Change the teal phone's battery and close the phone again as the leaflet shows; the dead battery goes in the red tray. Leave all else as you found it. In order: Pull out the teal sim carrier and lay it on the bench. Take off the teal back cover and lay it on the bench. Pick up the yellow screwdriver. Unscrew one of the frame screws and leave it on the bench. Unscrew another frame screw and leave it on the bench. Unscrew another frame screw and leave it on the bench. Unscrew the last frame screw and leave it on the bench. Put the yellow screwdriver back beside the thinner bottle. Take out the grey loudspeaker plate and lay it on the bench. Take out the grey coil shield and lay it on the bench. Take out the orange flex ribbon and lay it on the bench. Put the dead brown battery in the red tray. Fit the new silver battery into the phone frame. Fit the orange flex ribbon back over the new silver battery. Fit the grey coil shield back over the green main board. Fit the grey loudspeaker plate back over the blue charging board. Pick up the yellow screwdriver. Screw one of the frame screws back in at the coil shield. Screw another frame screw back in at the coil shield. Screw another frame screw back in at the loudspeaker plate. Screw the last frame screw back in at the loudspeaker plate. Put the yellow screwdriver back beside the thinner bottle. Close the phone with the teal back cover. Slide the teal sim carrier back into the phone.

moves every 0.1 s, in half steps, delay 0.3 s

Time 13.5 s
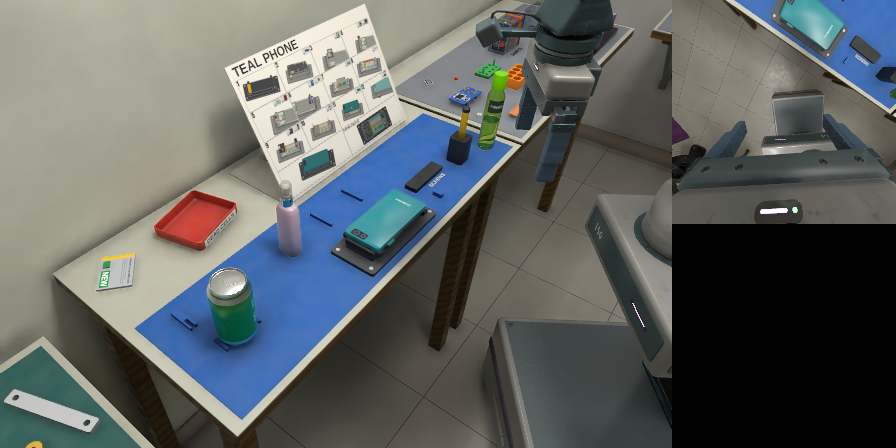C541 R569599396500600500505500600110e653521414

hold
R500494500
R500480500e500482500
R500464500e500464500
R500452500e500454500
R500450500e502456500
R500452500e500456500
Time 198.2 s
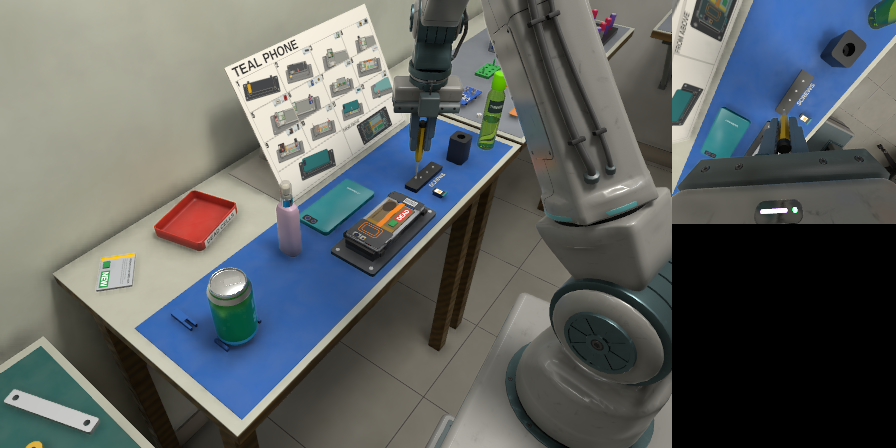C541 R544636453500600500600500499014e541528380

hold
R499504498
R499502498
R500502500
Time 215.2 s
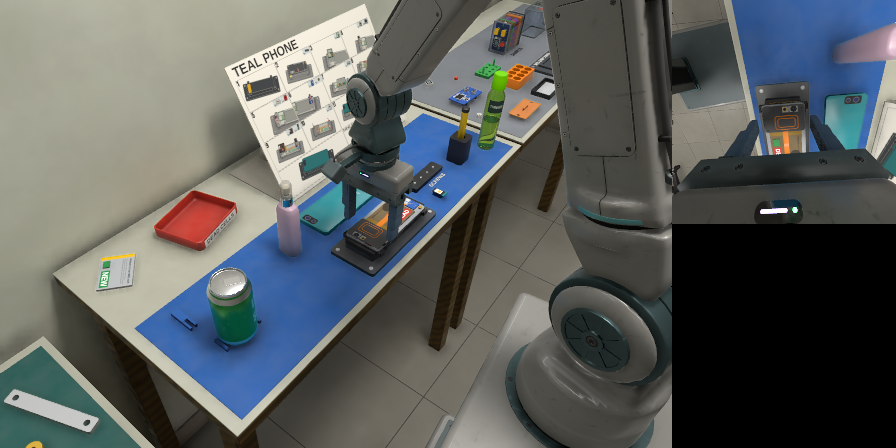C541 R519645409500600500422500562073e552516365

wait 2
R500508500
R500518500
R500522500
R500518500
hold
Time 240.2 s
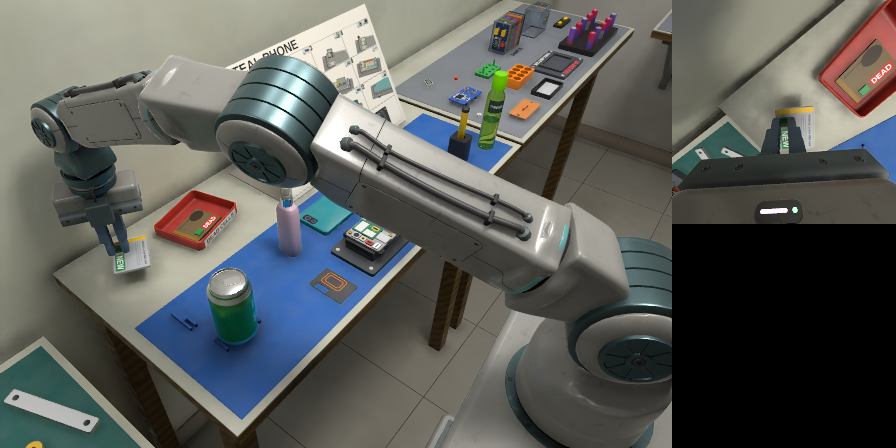C541 R425643400500600501590500544010e496556355

R594488475500452497500
R594498472500452497500
R594500472499450498500
R597498472500450500500
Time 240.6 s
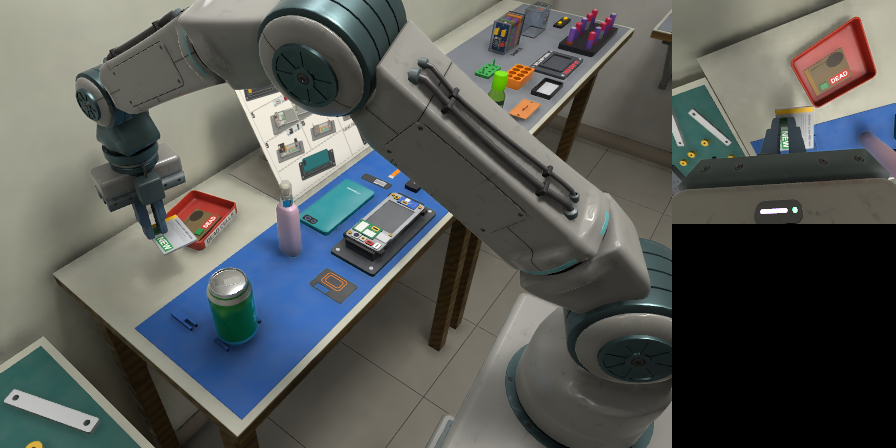C541 R444637396499600501570500572010e509538352

R597498472500452500500
R596500471502452499500
R594500472500452497500
R594500472499452498500
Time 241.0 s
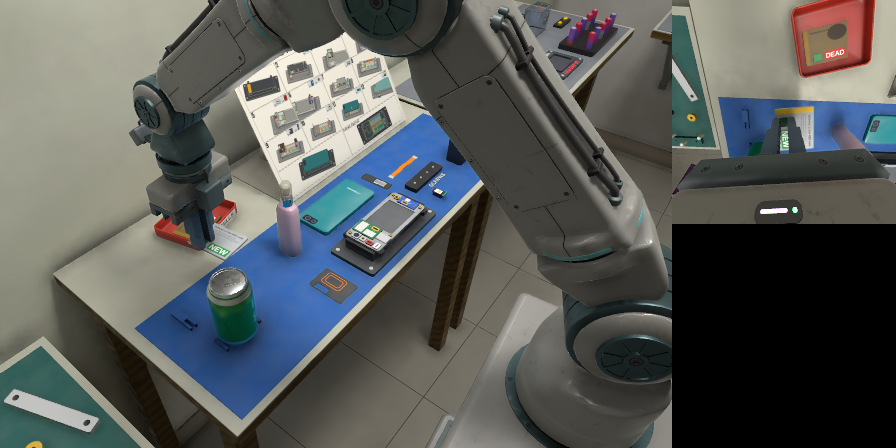C541 R461637391499600501544500590010e523526351

R596498473500452500500
R597500472500452500500
R596500471502452499500
R596500473500450497500
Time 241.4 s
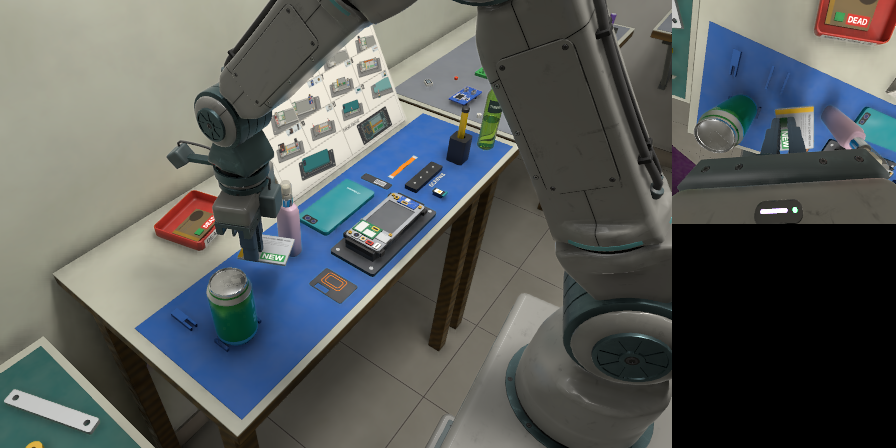C541 R480637385499600501512500599010e537518349

R595500479500450497500
R594502496500450500500
R592506516500450500500
R583510542499452498500
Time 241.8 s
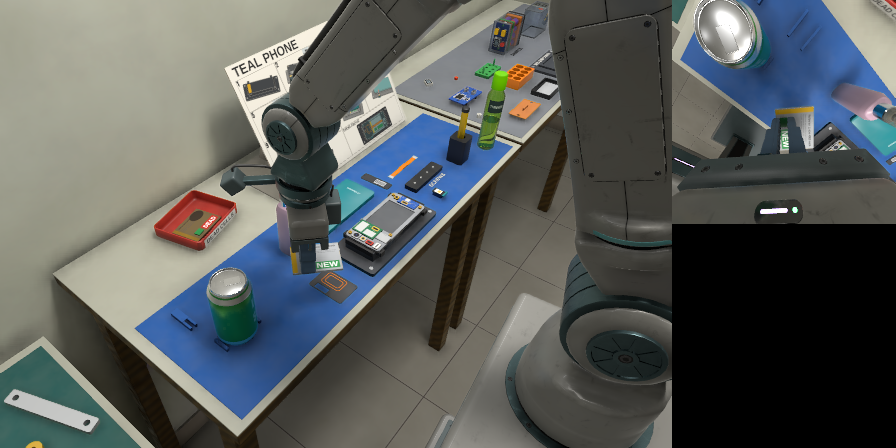C541 R500637379500600501476499597010e551512346

R570514566499456498500
R551516588500464500500
R539516598503470500500
R531516600502474499500
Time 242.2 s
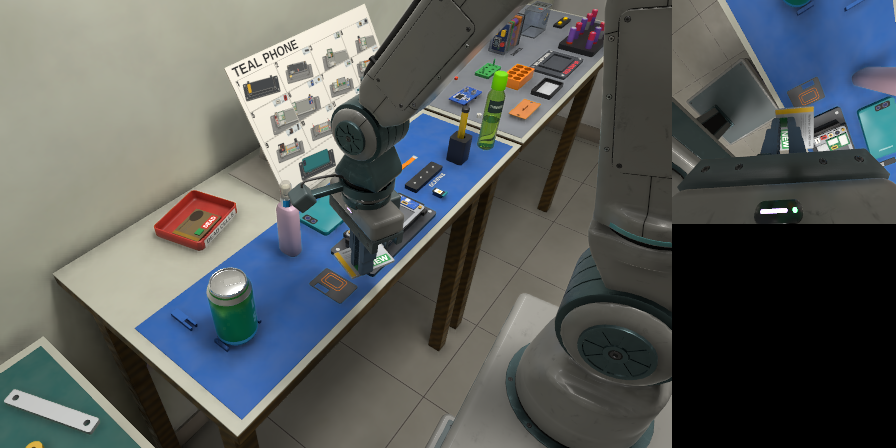C541 R518639384499600500445499583010e558510348

R527514596502478499500
R522512581500482500500
R516510562501486502500e487514537
R511510541501490502500e490512525
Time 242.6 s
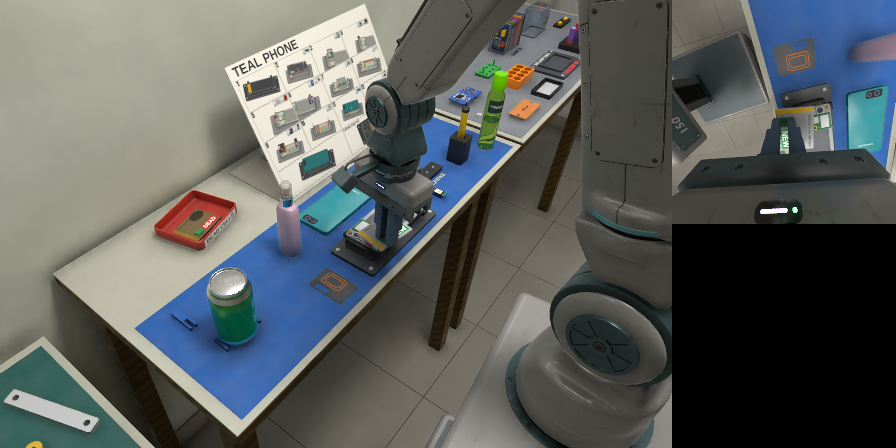C541 R526642404500600500429500570010e555514360

R507508523502494499500e493508516
R503506510
hold
hold
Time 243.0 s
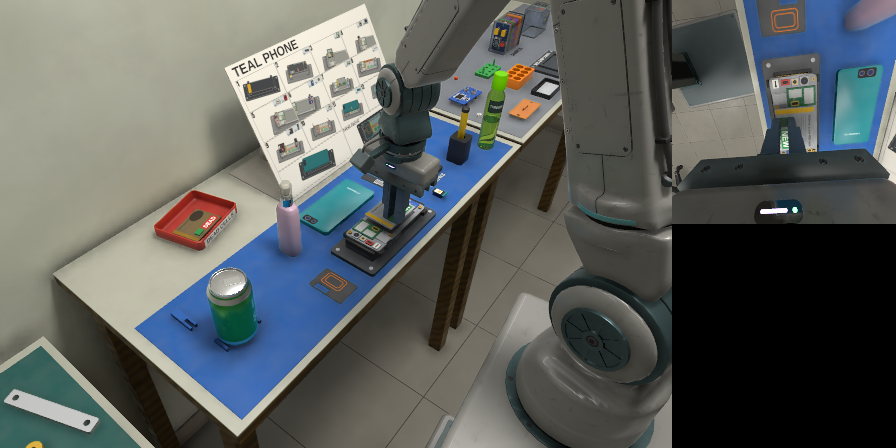C541 R530645415499600501423499563010e553516366

hold
hold
hold
hold
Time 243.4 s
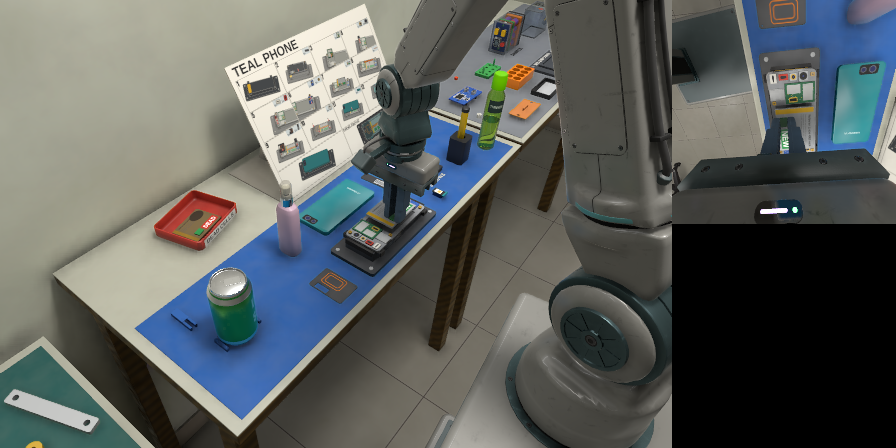C541 R530645416500600501422499563010e553517367

R500504500
R500510500503500500500
R500516500
R500518500
R500520500
R500518500
R500520500
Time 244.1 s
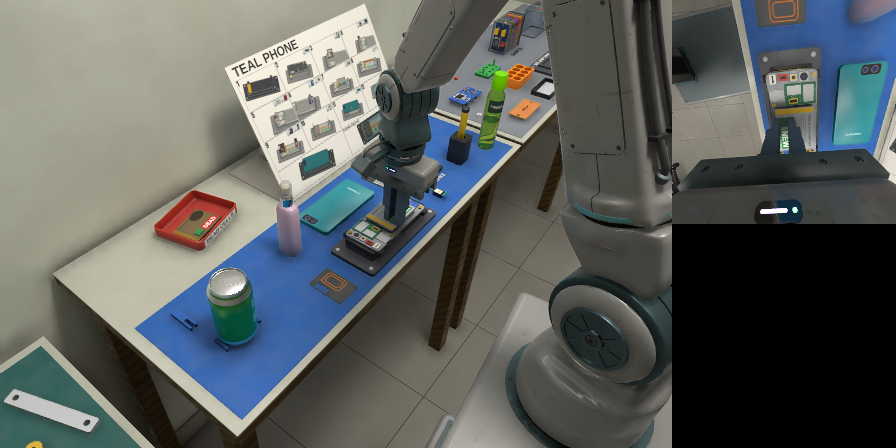C541 R530647416500600502422499563010e552517368

R500526500
hold
hold
R500512500
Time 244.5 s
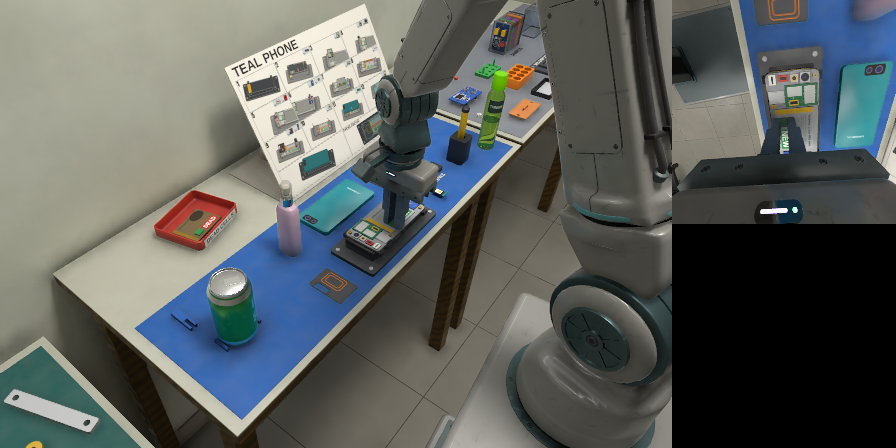C541 R530648416500600502422499563010e551518369

R500500500
R500496500
hold
hold
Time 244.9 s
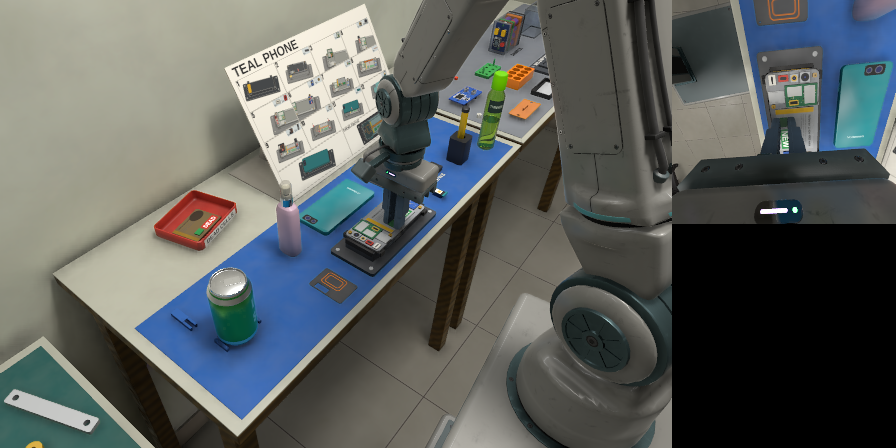C541 R530648416500600502422499563010e552518369

R500498500500500500510
hold
R500500500
hold
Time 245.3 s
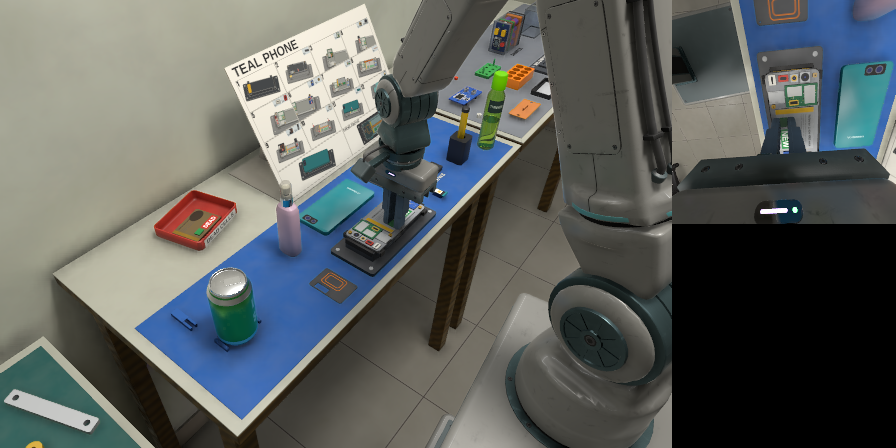C541 R530648416500600502422499563020e552518369

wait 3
R501492504
R502484511
R507478533
R511480556500500500497
R516482581
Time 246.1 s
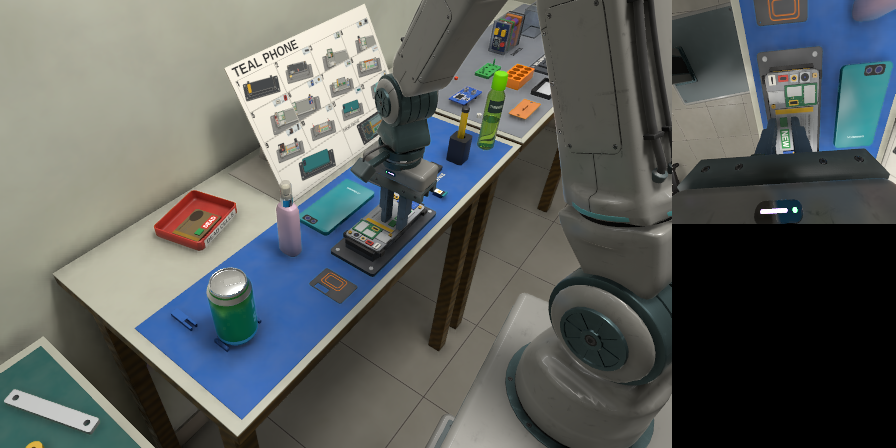C541 R530647416500600502422499563020e552517368

R517482594
R519488602
R520496604497500500500
R520508604
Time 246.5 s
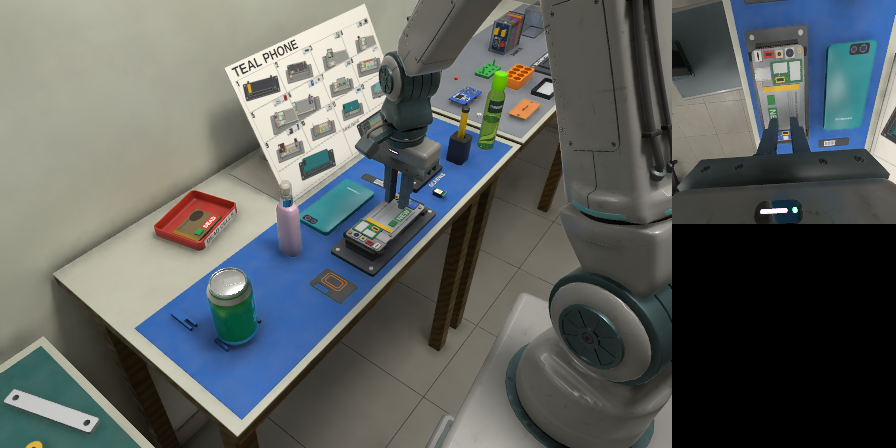C541 R533643432500600502422499563017e553520374

R518516601e492548567
R517528591e491550563
R515536582
R512538566
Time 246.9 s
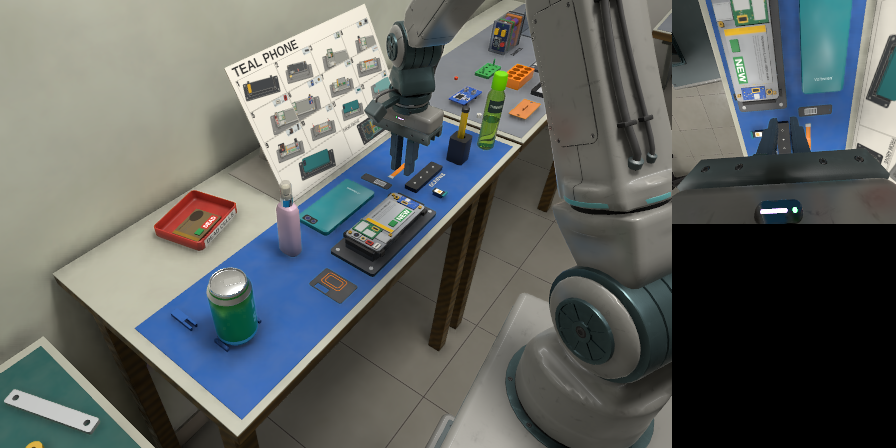C541 R536643450500600500422500563017e553528387

R509532550
R505524530
R503518516
R501510504
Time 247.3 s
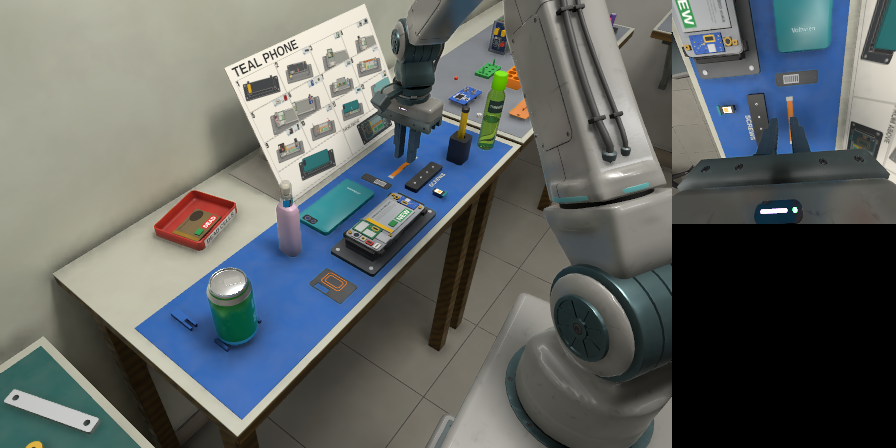C541 R539650466501600500422501563017e552538398

hold
hold
R500500500
hold
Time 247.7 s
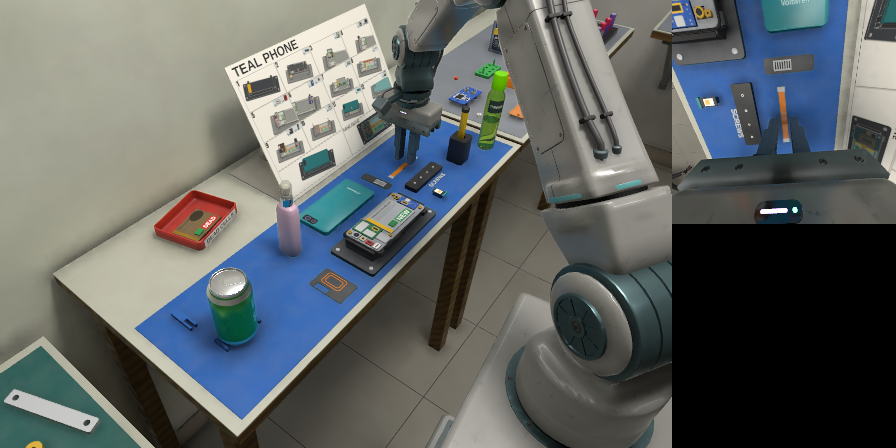C541 R540653469501600500422500563017e552540401

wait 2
R500508500
R501516502
R501520502
R500518500
hold
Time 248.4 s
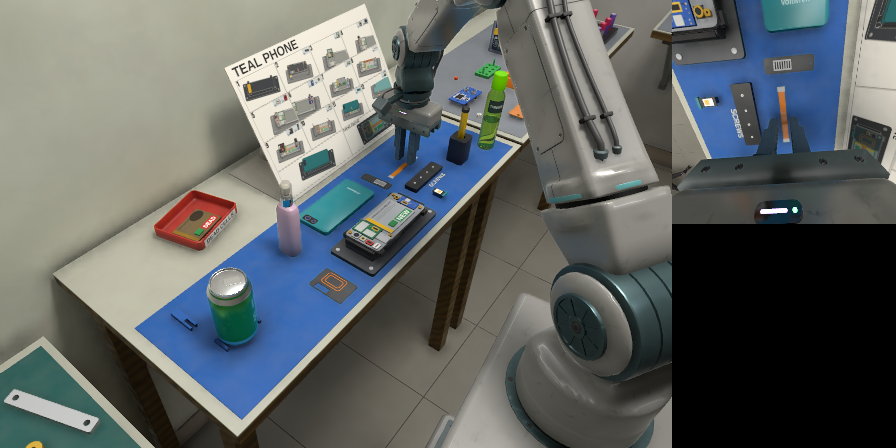C541 R540654469501600500422500563017e552541401

hold
R500502500
R500502500500498500483
hold
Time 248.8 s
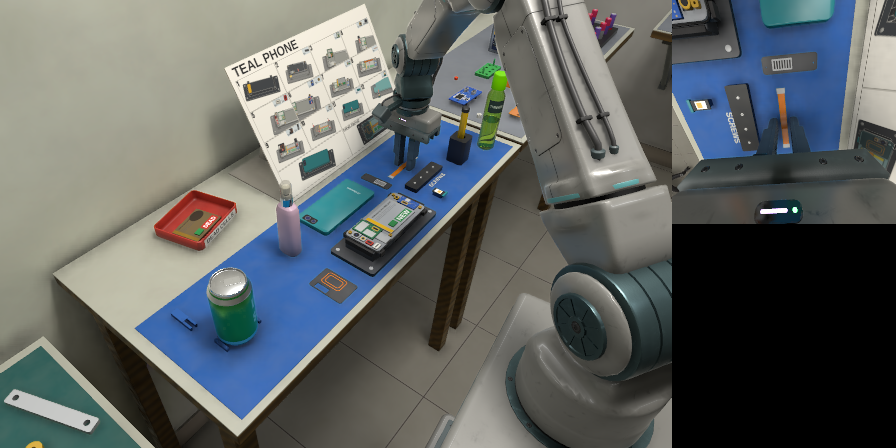C541 R540657469500600501422500563017e552542402

hold
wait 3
R499490496
R497478487
R493456467
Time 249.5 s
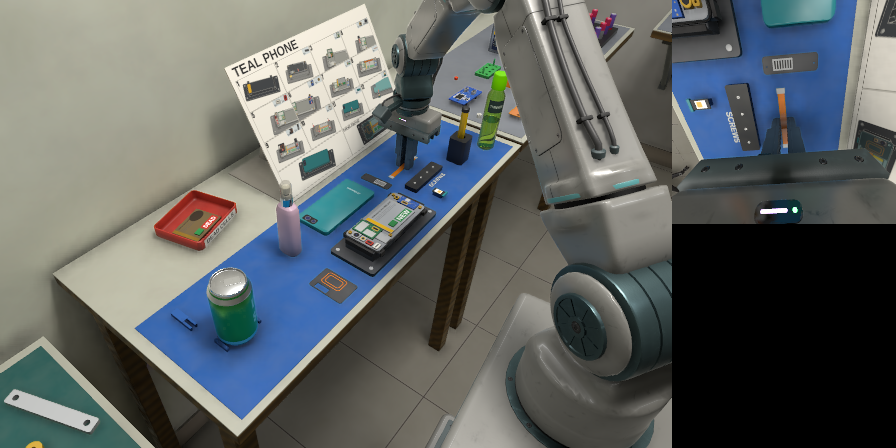C541 R540657469500600501422500562008e552542402

R489444447
R483436425
R481444411
R478462398
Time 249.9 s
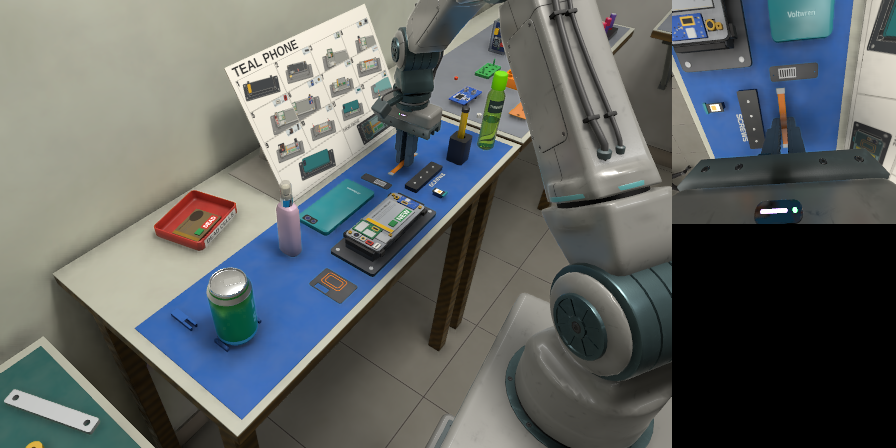C541 R539649463500600501422500562008e553535396

R476484392
R476502392e492464436
R477512399
R481518416
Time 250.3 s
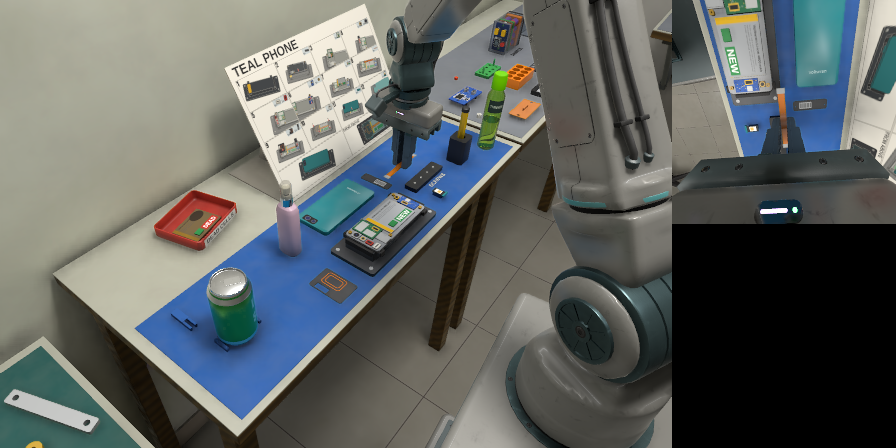C541 R534641443500600501422500562008e553523380

R487520435
R490516458
R495512475
R497508490
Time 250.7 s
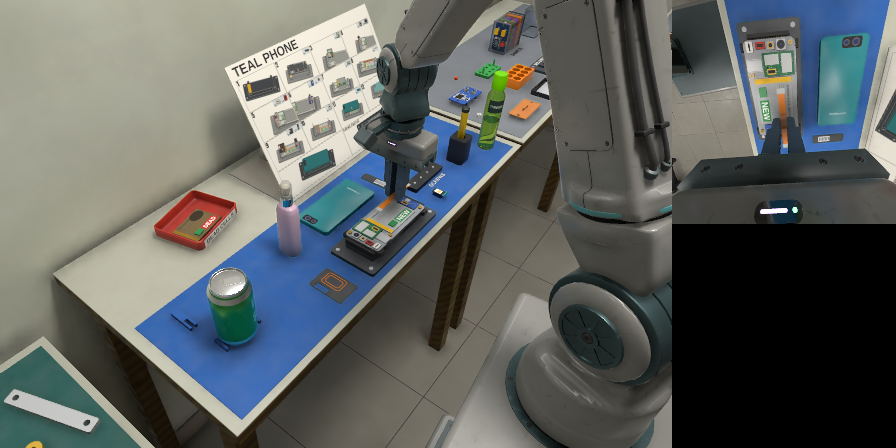C541 R530644425500600501422500562008e552519371

R499504496
hold
hold
hold
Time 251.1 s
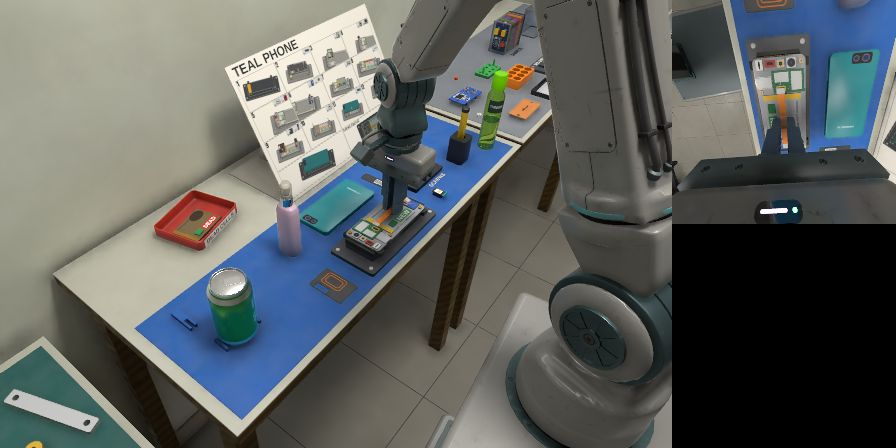C541 R529646422500600500422500562008e551519371

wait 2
R501508502500502500500
R501516502
R500520500
R500520500
R500520500
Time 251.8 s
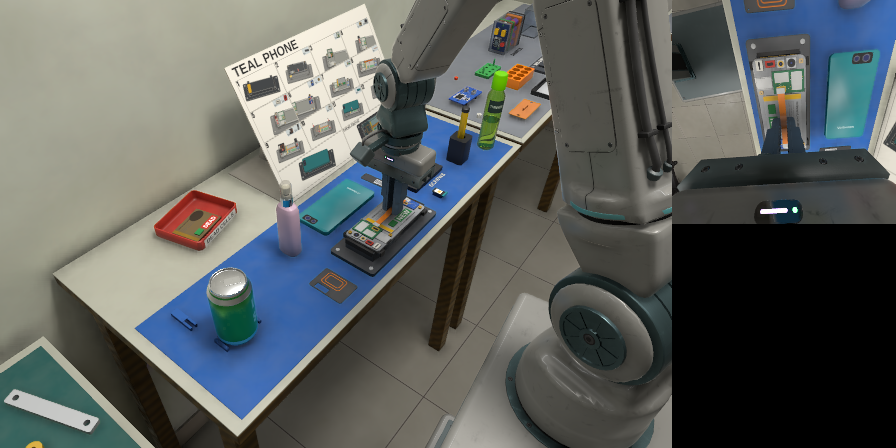C541 R530647422500600500422500563008e551519372

R501526502
hold
hold
R500512500
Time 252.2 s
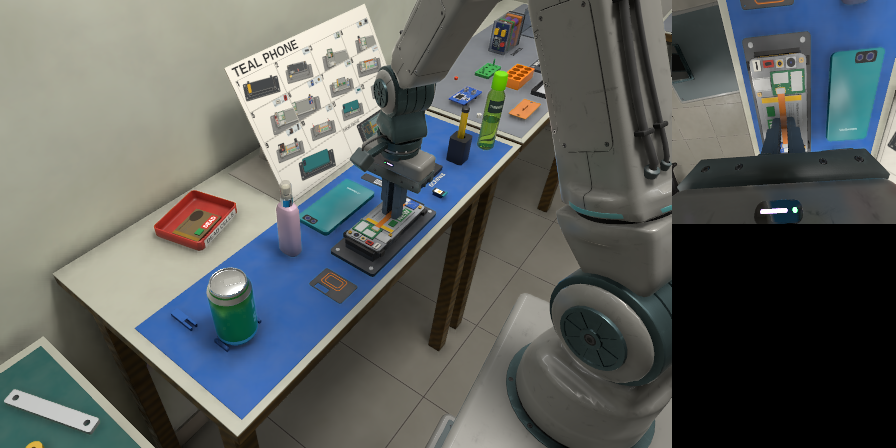C541 R529648422500600501422499563008e550520373

R500500500
R500498500
hold
hold
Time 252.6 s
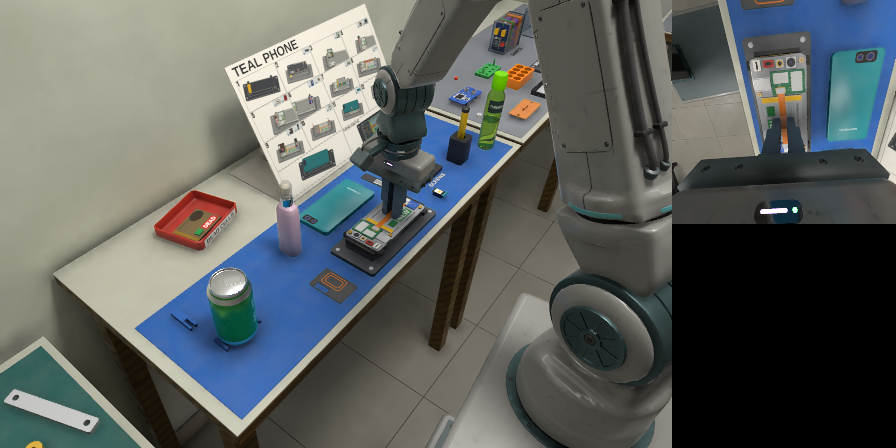C541 R529648422500600501422500563008e551520372

R500498500500500500510
R500500500500500500509
hold
hold
hold
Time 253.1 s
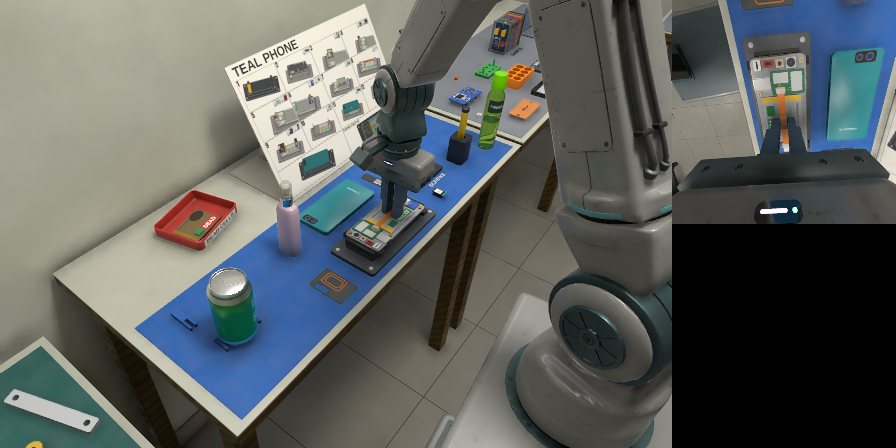C541 R529648422500600501422500563017e551520372

hold
hold
R500494500
R500488500
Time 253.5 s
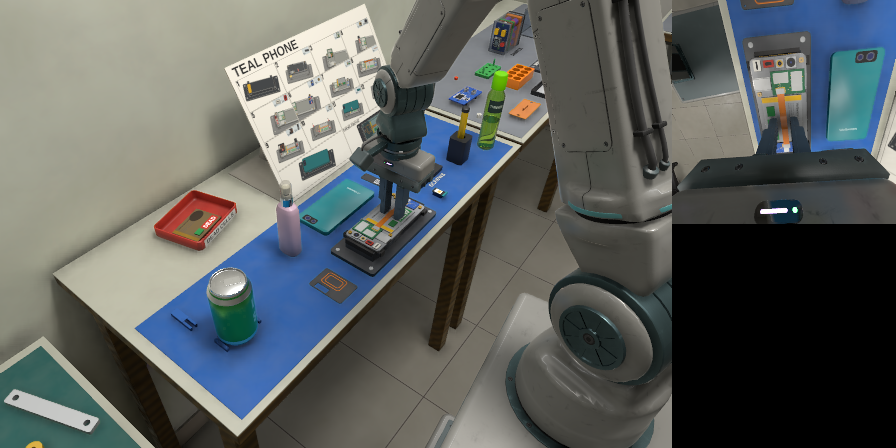C541 R529648422500600501422500563017e551520372

R497488497
R496492493
hold
hold
hold
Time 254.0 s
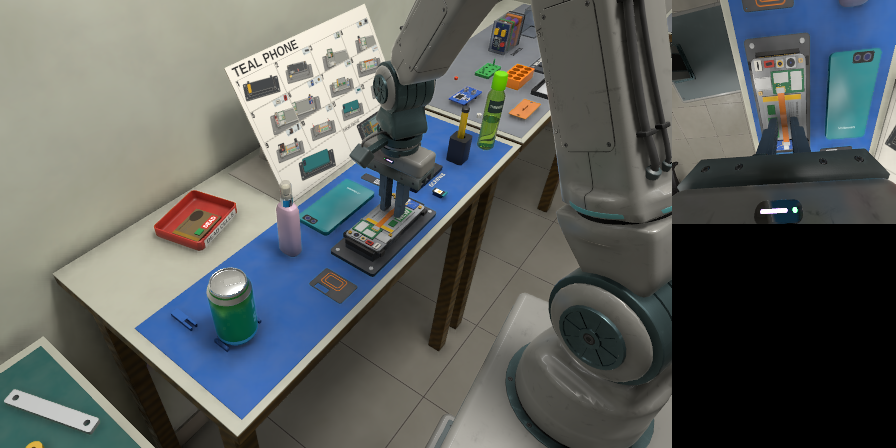C541 R529646422500600501422500563017e551519371

R500500500500500500483
hold
hold
hold
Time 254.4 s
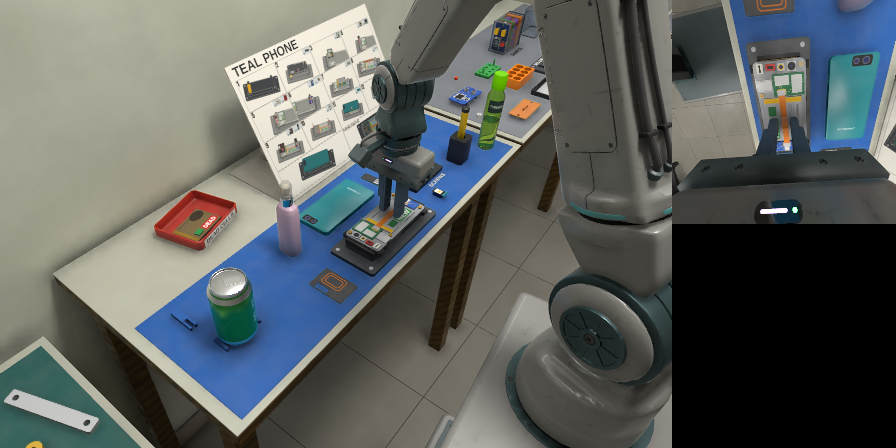C541 R529646421500600501422500563016e551519370

R498504501
R498510501
R500516500
R502520499
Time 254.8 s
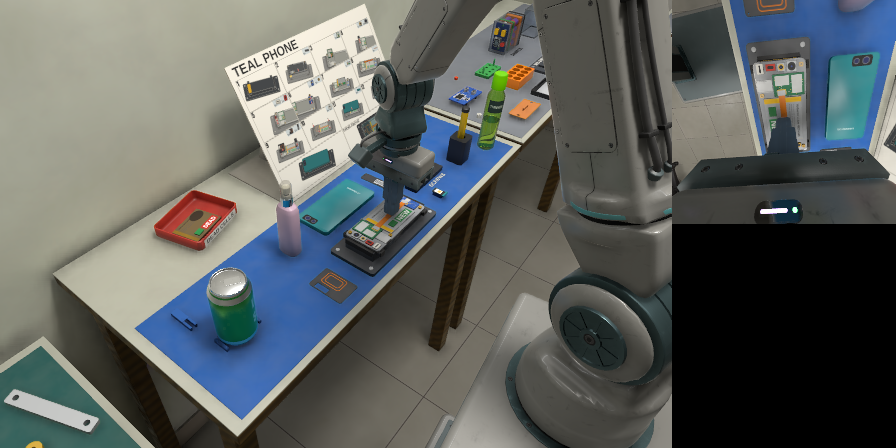C541 R529646421500600501422500563000e551519371

R502522499
R501528502
R501530502
hold
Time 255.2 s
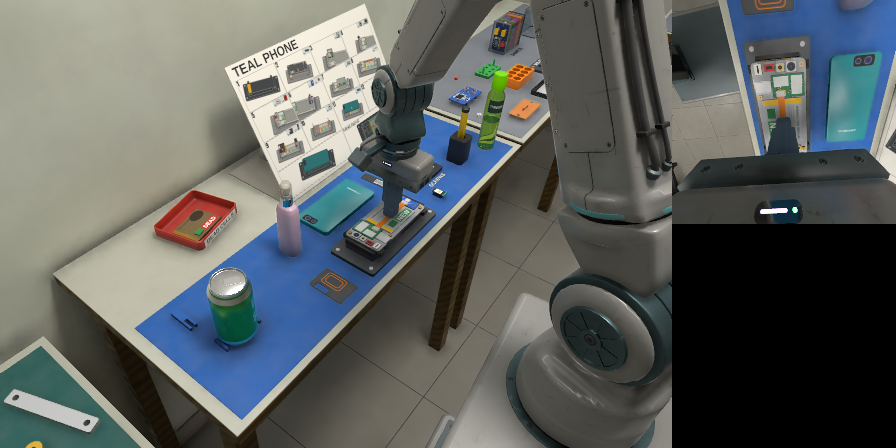C541 R529648421500600501422499563000e551519372

hold
R500522500
R500514500499500498530
R502502499
R502488499
R505482496
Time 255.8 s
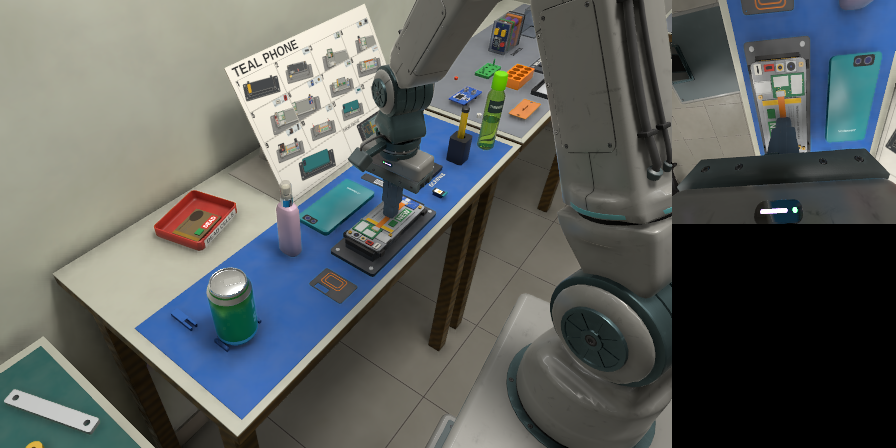C541 R529648421500600501422499563000e551519372

R500480500
hold
hold
hold
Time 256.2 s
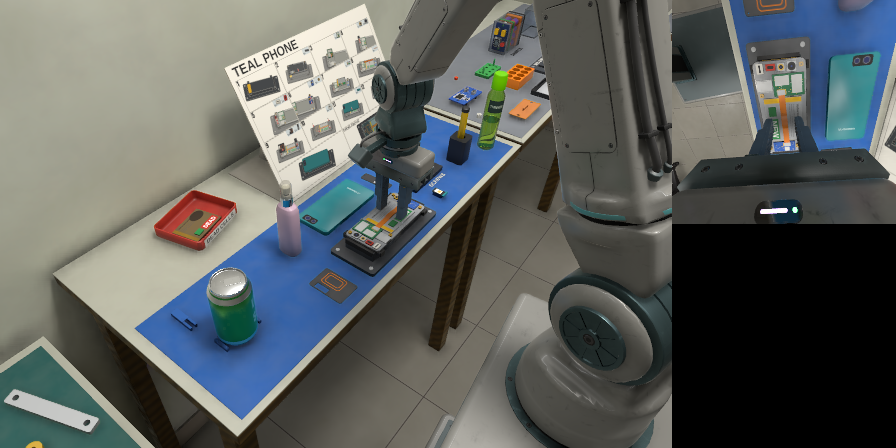C541 R529645421500600500422500563030e552518370

hold
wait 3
R503508503500500500487
R504516505
R504520505
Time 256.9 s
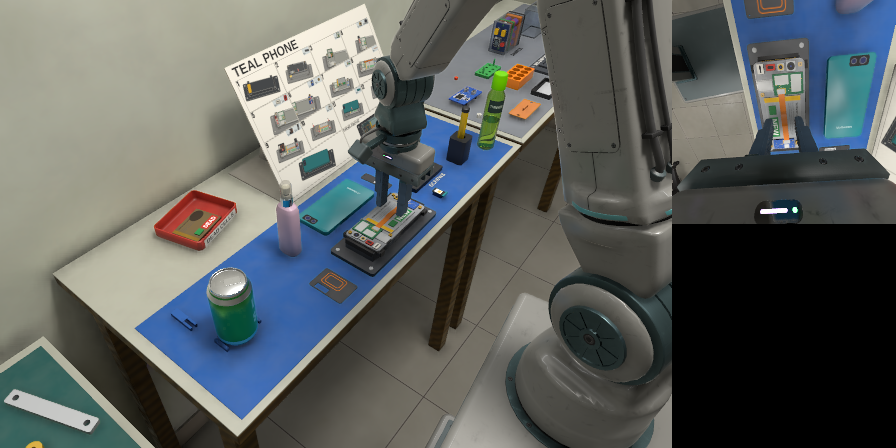C541 R529645421500600500422500563030e552518370

R503516503
R501508502
hold
hold
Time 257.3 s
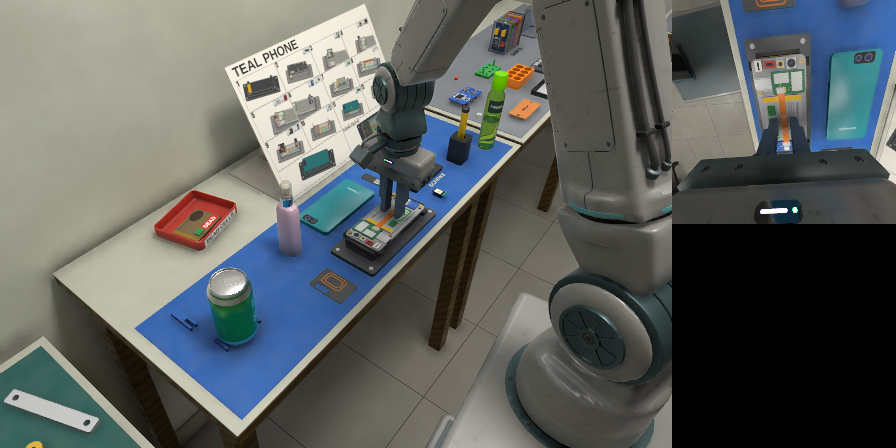C541 R529648422500600500422500563017e551519372

R500500500500500500483
hold
hold
hold
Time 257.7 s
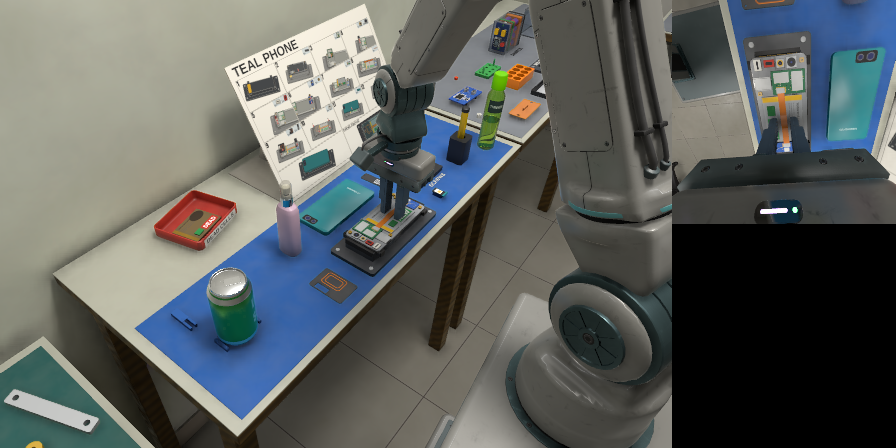C541 R529648422500600500422500563008e551520372

hold
hold
R500498500
hold
hold
R500496500
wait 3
R500498500500502500510
R500500500500502500509
R500500500
hold
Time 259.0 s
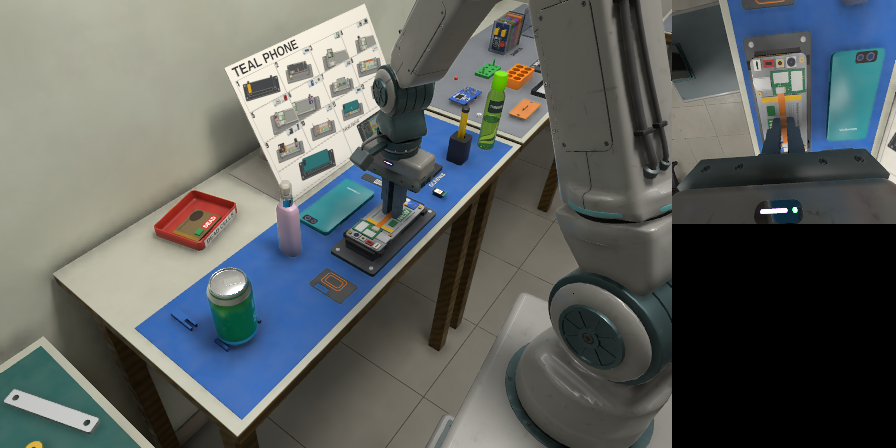C541 R529648422500600500422500563018e551520372

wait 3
R497492497
R494482490
R482476473
R467478455502498499540
R453482435500498500540
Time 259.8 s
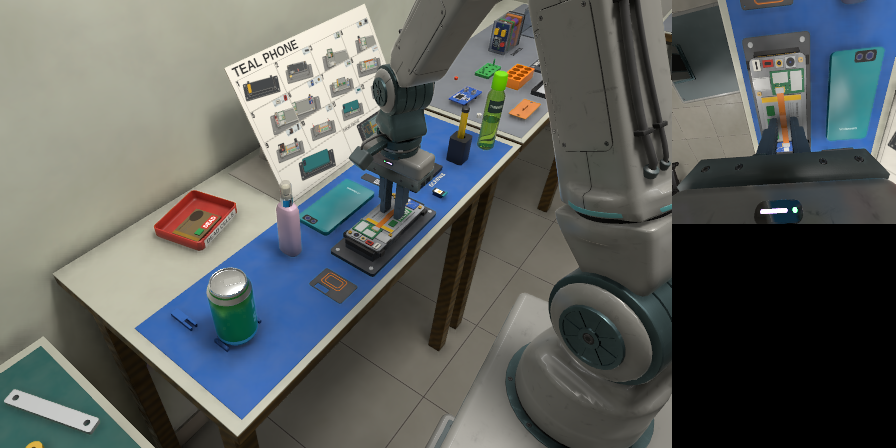C541 R529647422500600500422500563017e551519371

R442484423500500500540
R440494417500500500515
R438508416
R445526423e466504476
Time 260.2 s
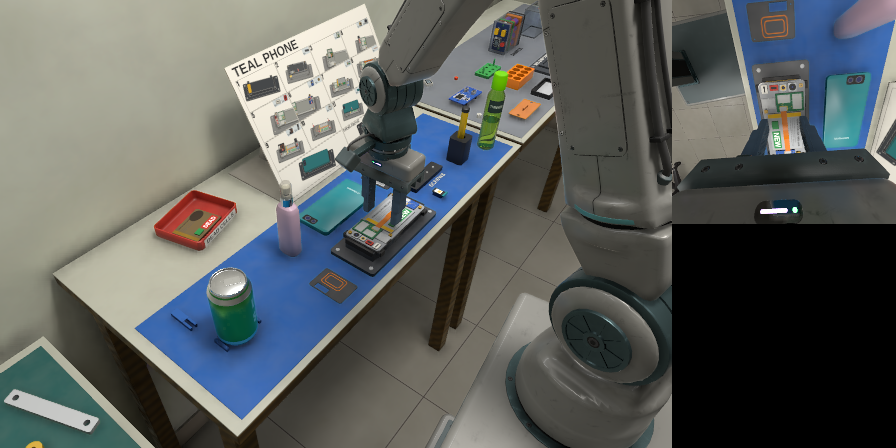C541 R522643411500600501422500563068e551516362

R453536435498500501500e458512488
R461540449
R472534461
R483526477
